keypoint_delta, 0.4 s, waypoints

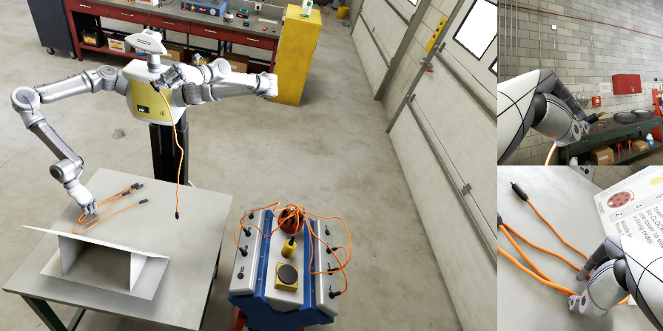R -586 1181 884, 0 100 0, 81 0 -58, 15, tips 15 28 134, 16 73 136, 7 47 80, -11 43 71. L -234 494 905, -79 51 -33, 15 69 70, 0, tips 17 -41 133, 18 -61 134, 7 -48 68, -11 -46 61. Base. Camera 1200, 10 66 74, 99 -14 0

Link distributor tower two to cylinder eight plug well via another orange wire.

R501488500498500500498500500t500500501i499500500m500500500r500500499 L501501500499498500499498500t499473488i505527486m500500501r500500500 B500500500
